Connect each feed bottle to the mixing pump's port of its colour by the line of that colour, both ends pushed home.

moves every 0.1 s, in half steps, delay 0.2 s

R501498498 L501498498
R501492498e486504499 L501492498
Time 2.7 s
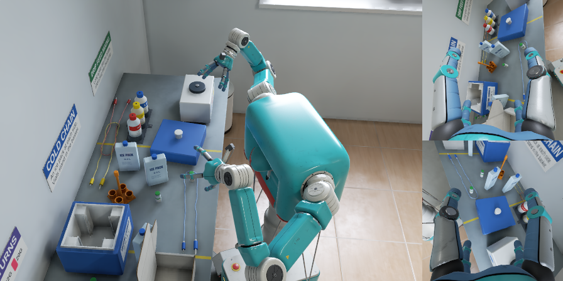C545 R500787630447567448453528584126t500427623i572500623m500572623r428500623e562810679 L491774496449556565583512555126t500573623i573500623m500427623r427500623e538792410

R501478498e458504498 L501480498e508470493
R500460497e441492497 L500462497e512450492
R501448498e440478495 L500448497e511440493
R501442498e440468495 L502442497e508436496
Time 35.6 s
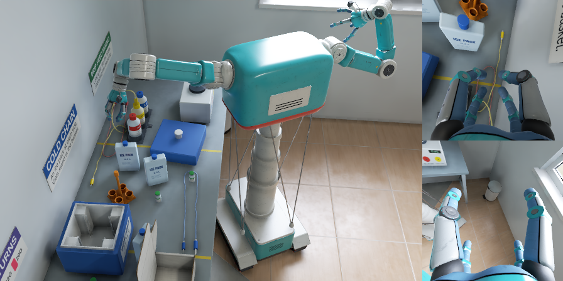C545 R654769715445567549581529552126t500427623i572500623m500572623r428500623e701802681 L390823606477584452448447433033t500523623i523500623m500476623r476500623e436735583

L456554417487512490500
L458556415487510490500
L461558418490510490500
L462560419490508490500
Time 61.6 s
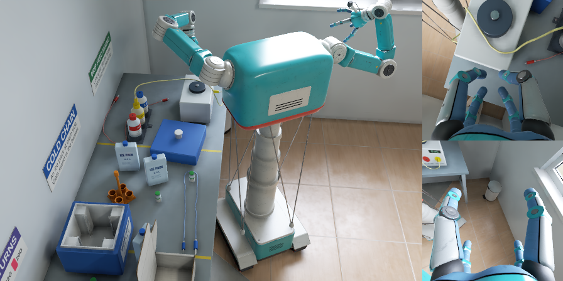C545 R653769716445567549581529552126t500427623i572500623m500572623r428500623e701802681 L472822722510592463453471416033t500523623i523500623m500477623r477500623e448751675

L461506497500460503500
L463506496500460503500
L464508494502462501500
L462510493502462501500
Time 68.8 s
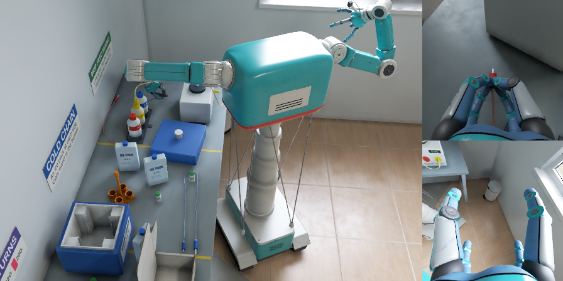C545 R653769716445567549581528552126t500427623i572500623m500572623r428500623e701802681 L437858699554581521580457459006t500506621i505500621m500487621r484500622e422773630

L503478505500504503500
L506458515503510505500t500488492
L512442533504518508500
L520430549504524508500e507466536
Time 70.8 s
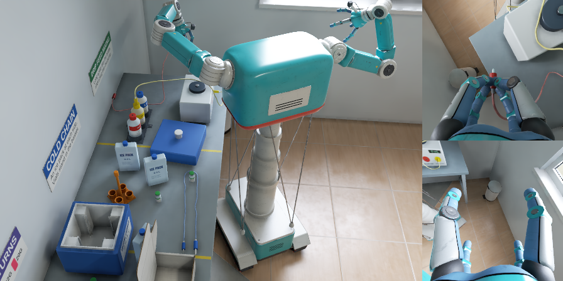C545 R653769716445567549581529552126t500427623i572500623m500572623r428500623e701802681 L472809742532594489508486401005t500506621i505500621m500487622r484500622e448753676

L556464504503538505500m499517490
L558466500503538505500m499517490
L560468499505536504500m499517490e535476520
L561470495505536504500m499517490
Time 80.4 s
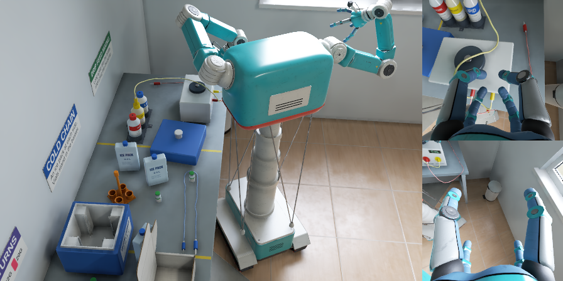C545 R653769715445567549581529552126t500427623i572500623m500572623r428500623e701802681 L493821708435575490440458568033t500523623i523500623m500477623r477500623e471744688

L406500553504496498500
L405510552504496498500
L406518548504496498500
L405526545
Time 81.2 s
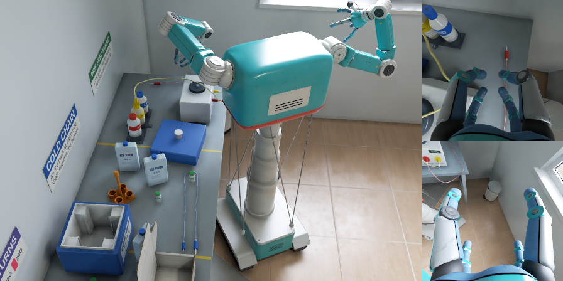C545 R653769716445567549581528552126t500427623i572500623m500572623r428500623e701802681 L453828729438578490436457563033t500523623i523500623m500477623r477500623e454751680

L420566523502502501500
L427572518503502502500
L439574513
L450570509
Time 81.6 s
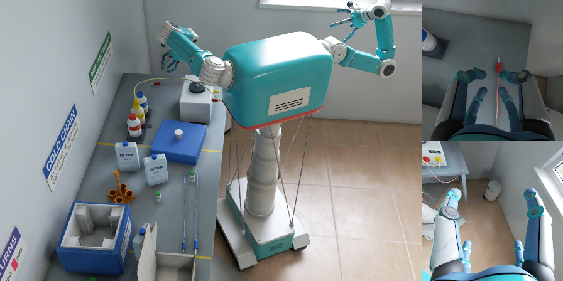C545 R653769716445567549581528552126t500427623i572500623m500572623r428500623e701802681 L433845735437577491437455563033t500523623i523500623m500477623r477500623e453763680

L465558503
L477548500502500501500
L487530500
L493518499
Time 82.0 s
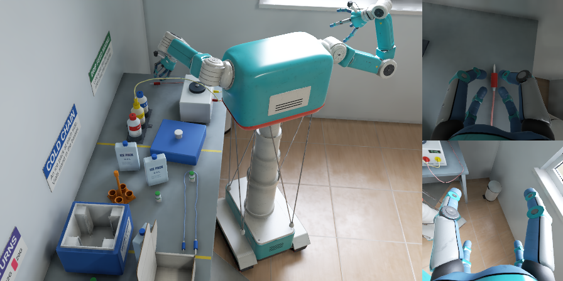C545 R653769716445567549581528552126t500427623i572500623m500572623r428500623e701802681 L427856736437577491437455563033t500523623i523500623m500477623r477500623e454775681

hold
hold
hold
hold
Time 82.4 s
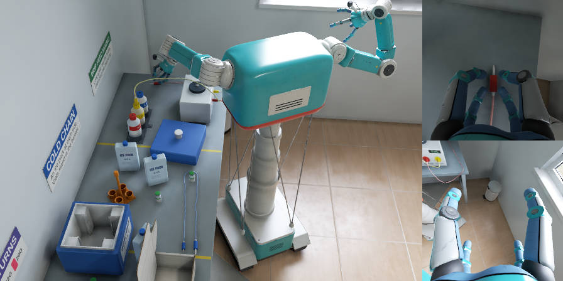C545 R653769716445567549581529552126t500427623i572500623m500572623r428500623e701802681 L426859736436577492437455563033t500523623i523500623m500477623r477500623e455777681

hold
L500504500500502500500
L502510501500504500500
L502516501e512510507
L500516503500502500500
L500512503
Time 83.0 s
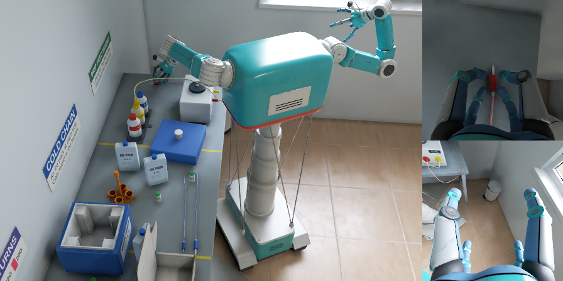C545 R653769716445567549581529552126t500427623i572500623m500572623r428500623e701802681 L426861737436577493438455564033t500523623i523500623m500477623r477500623e456778681

L501512498500502500500
L500506497
L498502499
hold
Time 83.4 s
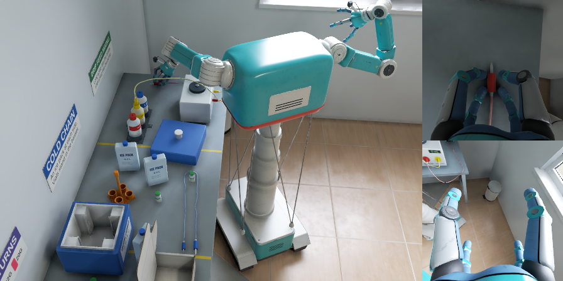C545 R653769716445567549581529552126t500427623i572500623m500572623r428500623e701802681 L426864737436577494439455565033t500523623i523500623m500477623r477500623e457780682

hold
hold
L501500498
Lr499500501
L501502498
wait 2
Lt500496500i497500501m500503501r503500501
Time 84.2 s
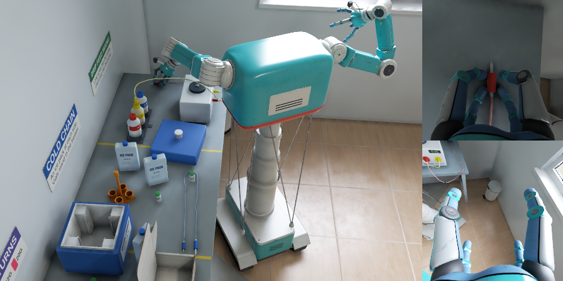C545 R653769715445567549581529552126t500427623i572500623m500572623r428500623e701802681 L426864737436577494439455565032t500523623i523500623m500477623r478500623e457781682

L500504497t500495500i496500500m500504500r504500500
L498506499t500495500i496500500m500504500r504500500
L498506499t500495500i495500500m500505500r504500500
L500506497t500495500i495500500m500499500r499500500
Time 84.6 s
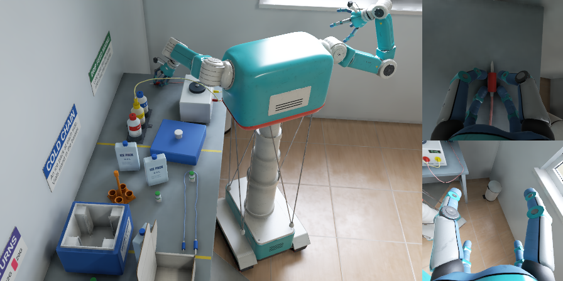C545 R653769715445567549581529552126t500427623i572500623m500572623r428500623e701802681 L426864737436577494439455565025t500519623i521500623m500481623r482500623e458781682

L500508497t500495500i495500500
Lt500495500i495500500m500498500r498500500
Lt500495500i495500500r498500501
Lt500495500i495500500m500498501
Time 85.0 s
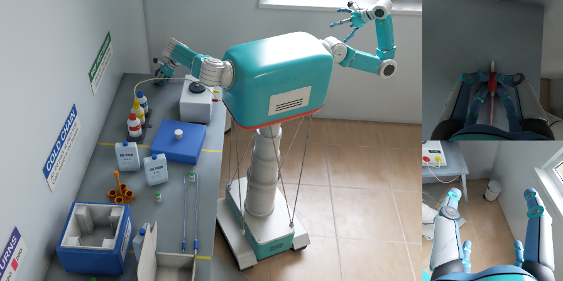C545 R654769715445567549581529552126t500427623i572500623m500572623r428500623e701802681 L426865738436577494439454565018t500513623i515500623m500482622r483500622e458782682

Lt500495500i494500500
Lt500500499i494500500
L501506498t500498499i498500499m500499501r499500501
L501504498t500490494i486500491m500511495r511500495
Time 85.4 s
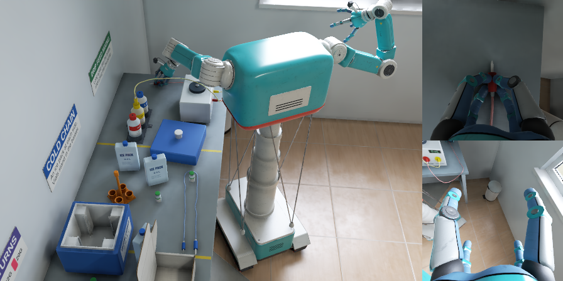C545 R654769715445567549581529552126t500427623i572500623m500572623r428500623e701802681 L426865738436577494439454565014t500509624i511500624m500482622r483500622e458782682

L501500498500500500500t500482489i476500482m500522487r522500487
L501492498t500479485i470500476m500529481r529500481
L501482498t500481487
L501474498i474500479m500526483r526500482
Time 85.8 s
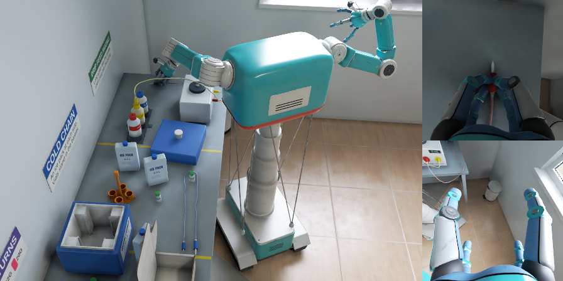C545 R653769715445567549581529552126t500427623i572500623m500572623r428500623e701802681 L425864737436576494439454565008t500505621i508500622m500483621r484500622e457781682

L500468500t500487491i477500483m500523486r522500486
L500470500t500490494i482500488m500518490r517500490
L500476500
L500484500r518500490
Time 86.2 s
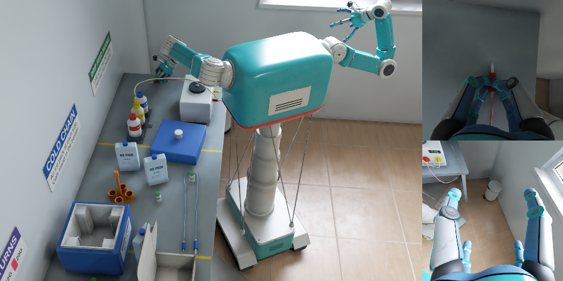C545 R653769716445567549581529552126t500427623i572500623m500572623r428500623e701802681 L426859737436577494439454565006t500503620i506500621m500484621r485500621e455777681

L501492498
hold
hold
hold
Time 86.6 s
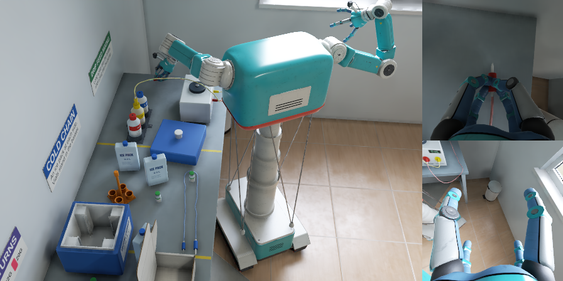C545 R653769716445567549581528552126t500427623i572500623m500572623r428500623e701802681 L426857737436577494439454565006t500503620i507500621m500484622r485500622e455775681

L501480498501504496500
L502460497503506490500
L505440494507510482500
L510428490507514475500
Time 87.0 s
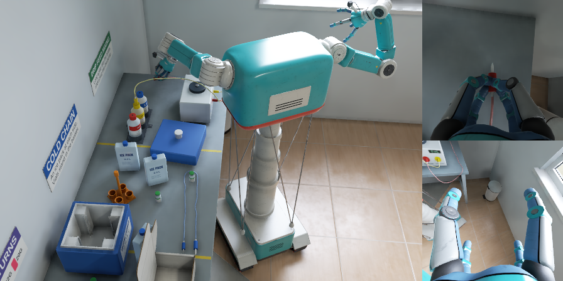C545 R653769716445567549581529552126t500427623i572500623m500572623r428500623e701802681 L426853737439579496439456566006t500503620i507500621m500484622r485500622e452771679

L513416490509516469500e447426448
L516412487509516466500t500489492i480500486m500520488r520500488e452426441
L518414484507514465500t500490493i481500487m500519490r518500489
L518416481507514465500t500489492i480500486m500520488r520500488
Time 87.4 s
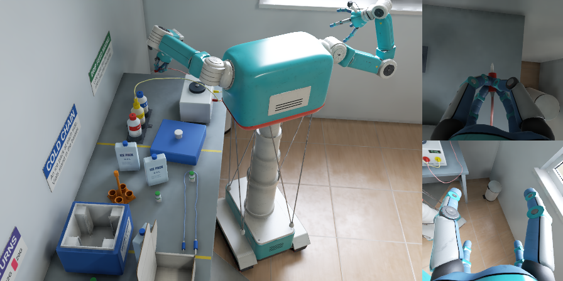C545 R653769716445567549581529552126t500427623i572500623m500572623r428500623e701802681 L429838735457590507438465571006t500503620i507500621m500484622r485500622e441756668

L516416480506512464500t500490493i481500487m500519489r518500489
L517416478504510463500
L517412475504510463500
L515412471504508463500
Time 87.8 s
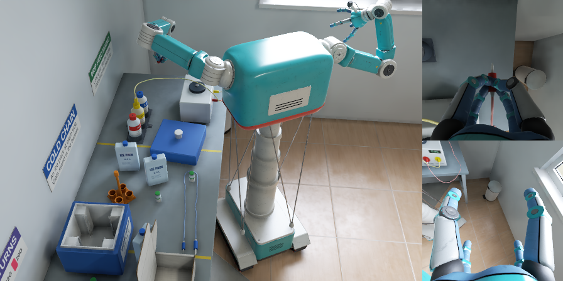C545 R653769716445567549581529552126t500427623i572500623m500572623r428500623e701802681 L433821731483598513437479575006t500503620i507500621m500484622r485500622e433747655

L512410469501506463500e486476453
L512410466499504463500e490480458
L513408462497502462500e491482460
L511408455496500461500e491486460
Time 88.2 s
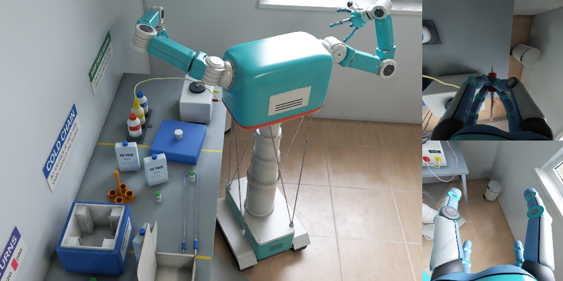C545 R653769716445567549581528552126t500427623i572500623m500572623r428500623e701802681 L437802724510598515438495578006t500503620i507500621m500484622r485500622e429742644

L508410448494498462500e493486461
L508410442494496462500t500489493i480500486m500520488r520499488e494486457
L508416432493492464500e493488448
L507426421489488466500t500487491i477500483m500523486r522499486e492492440
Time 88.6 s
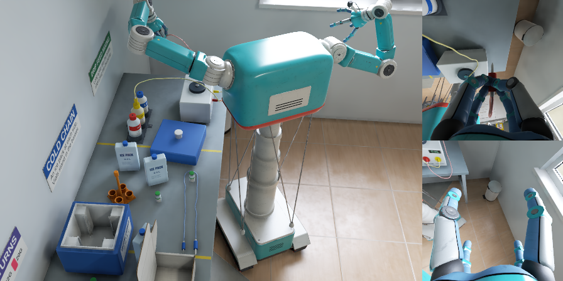C545 R653769716445567549581528552126t500427623i572500623m500572623r428500623e701802681 L440783713537592512438515577006t500503620i507500621m500484622r485500622e428739635

L505440410487484469500t500489492i480500486m500520488r520499488e493494425
L504454401487480472500t500487491i478500483m500523486r522499486e496496412
L502474394487478477500t500486489i475500480m500525483r525499483
L499488389488476480500t500487490i477500482m500524485r523499485
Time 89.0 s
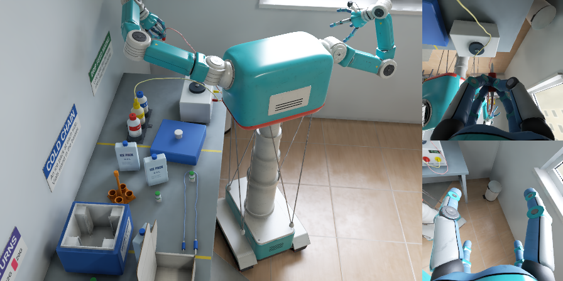C545 R653769716445567549581529552126t500427623i572500623m500572623r428500623e701802681 L442770695557582510435536567006t500503620i507500621m500484622r485500622e426738619

L495504391490474484500t500486490i475500481m500525484r524499484
L490516390490470487500t500487491i477500482m500524485r522499485
L485528394490468490500t500491494i482500487m500519489r517499489
L479536399492468494500r517499490
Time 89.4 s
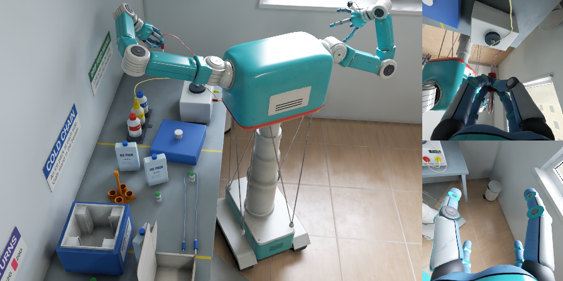C545 R653769716445567549581529552126t500427623i572500623m500572623r428500623e701802681 L441771671564575517429549550005t500502620i507500621m500484622r485500621e429740594

L469544404494468498500r518499490
L463548409496466499500r518499490e550516415
L454552417497464500500i481500487r518499489e548514431
L445556428498464503500r518499489
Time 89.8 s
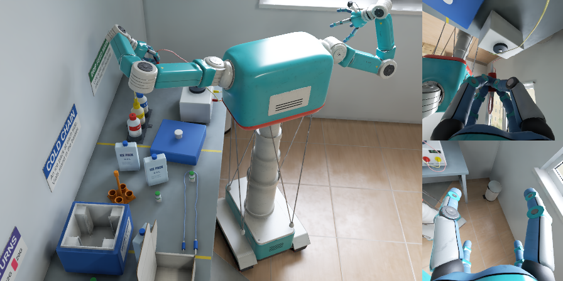C545 R653769715445567549581529552126t500427623i572500623m500572623r428500623e701802681 L434780651561574529421553529006t500503620i507500621m500484622r485500622e439743573

L437560437499464504500r518499489
L433562446501464506500r518499489
L431570452502464507500r518499489
L436576459504466508500r518499489
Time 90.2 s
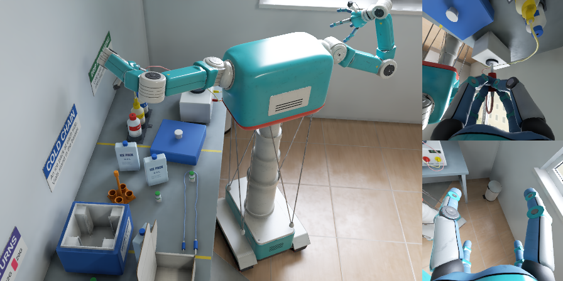C545 R653769715445567549581529552126t500427623i572500623m500572623r428500623e701802681 L421794637549575544415552507006t500503620i507500621m500484622r485500622e447744564

L447576470505468507500t500490493i480500486m501520488r519499488
L459572480505472507500t500488491i477500483m501523486r522499486
L473562489502482507500t500489493i479500485m501521488r520499488
L487548494502492504500t500491494i481500487m501519489r518499489
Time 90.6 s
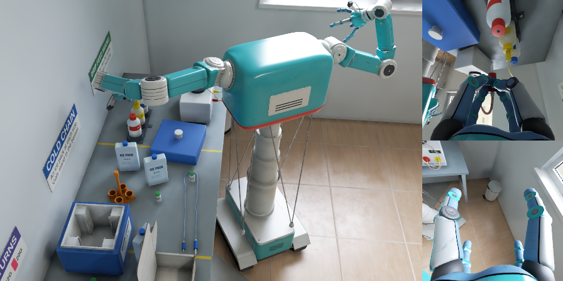C545 R653769715445567549581529552126t500427623i572500623m500572623r428500623e701802681 L409810631534575557413548488006t500503620i507500621m500484622r485500621e448746562

L494532498m501519489r518499489
L498518499r518499490
L500508500m501519490r518499490
Lm501519490r518499490
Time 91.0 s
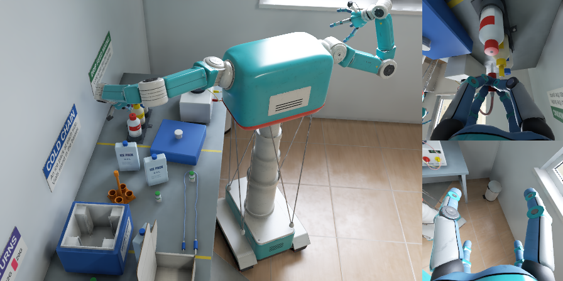C545 R653769715445567549581529552126t500427623i572500623m500572623r428500623e701802681 L407818630530575558413547485006t500503620i507500621m500484622r485500622e447748563

Lm501519489r518499489
Lm501519489r518499489
Lm501519489r518499489
Lm501519489r518499490
Lm501519489r518499490
Lm501519489r518498490
Lm501519489r518498490
Lm501519489r518498489
Lm501519489r518498489
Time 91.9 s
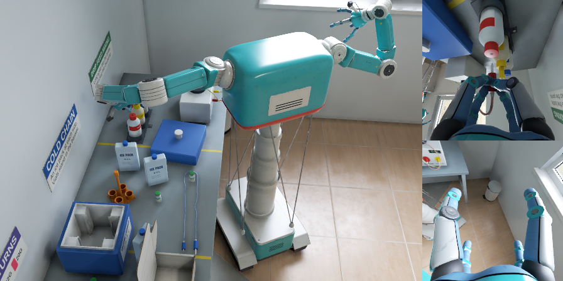C545 R653769715445567549581528552126t500427623i572500623m500572623r428500623e701802681 L407819630530575558413546485006t500503620i507500621m500483622r485500622e446748563

L501506498m501519489r518498490
L501514496m501519489r518498490
L501516496m501519489r518498490
L501516496m501519489r518498490
L500514497m501519489r518498490
L498512499m501519489r518498490
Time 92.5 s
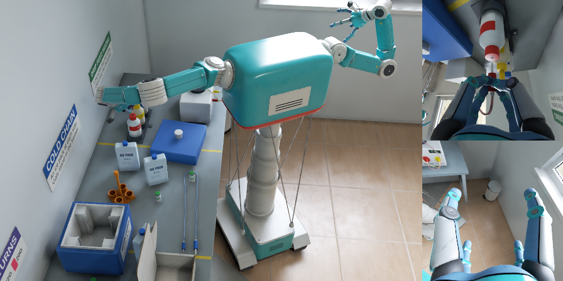C545 R653769715445567549581528552126t500427623i572500623m500572623r428500623e701802681 L407822630530575558413547486006t500503620i507500621m500483622r485500622e446748563

L500512500m501519489r518498489
L500512500m501519489r518498489
L500512500m501519489r518498490
L500514500m502519489r518498490
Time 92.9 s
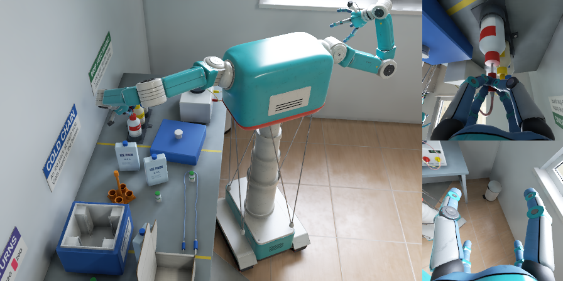C545 R653769715445567549581528552126t500427623i572500623m500572623r428500623e701802681 L407826629530575558413546486006t500503620i507500621m500483622r485500622e445749564

L500516500m502519489r518498490
L501516498t500489492i479500484m502522486r520498487
L502516501t500487491i476500482m501525484r523498485
L502516501499498502500t500485489i474500479m501527482r526498483
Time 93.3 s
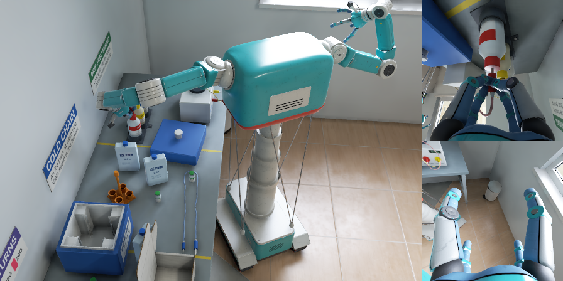C545 R654769715445567549581529552126t500427623i572500623m500572623r428500623e701802681 L407828629530575558413546486006t500503620i507500621m500483622r485500622e444750565

L503518502m502527482r525498483
L503518502m502527482r525498483
L503516502m502527482r525498483
L503518502t500486490e496510502
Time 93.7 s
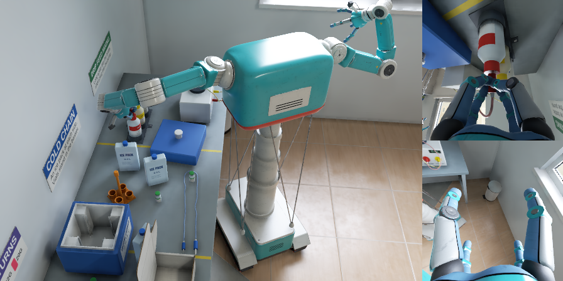C545 R654769715445567549581529552126t500427623i572500623m500572623r428500623e701802681 L407830630529575559412546485005t500502619i507500621m500483622r485500621e443750566

Le497512500
hold
L501508498
L499498494e505504494
